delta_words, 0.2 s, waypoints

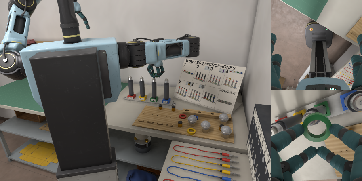R 99 445 1248, -10 97 23, 73 23 -64, 34, tips 18 -25 131, 19 26 131, -19 8 126, -19 -7 126. L -342 103 1158, 0 100 0, 99 0 14, 112, tips 19 66 131, 19 -66 131, -19 -66 131, -19 66 131. Base. Camera 1441, -3 40 91, 100 6 0

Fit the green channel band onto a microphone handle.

R left 12 down 8 away 13 tipaway 1 close 15t500513496i500480494m500499499r500501499 L right 0 tipaway 0 B500500500
